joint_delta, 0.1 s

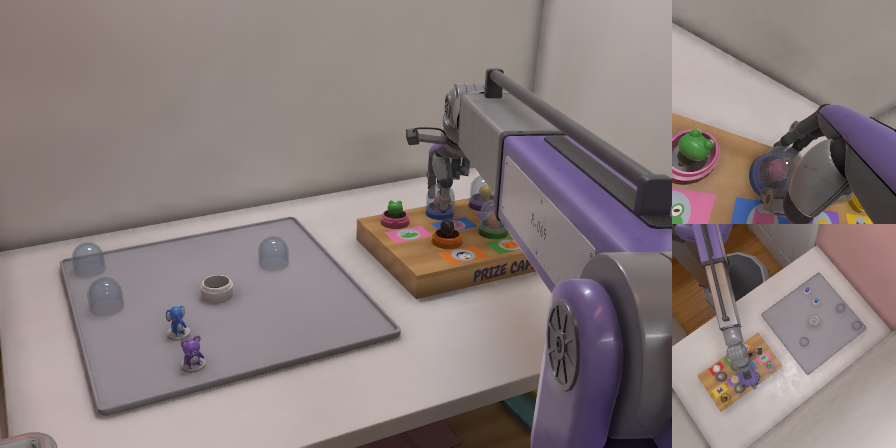R joints 58 85 241 1 -47 -2, 498 -697 74, 0 0 -100, 55 -84 0, 42, tips 15 16 122, 25 72 123, 6 74 123, -8 29 64, -17 31 57. Torso joints 641. Base. Camera 60 447 605, 44 -78 -43, -87 -49 0

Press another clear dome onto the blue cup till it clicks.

R501498500501498498485t503539486i497477495m499477492r500500499l501500501 T499 B500500500
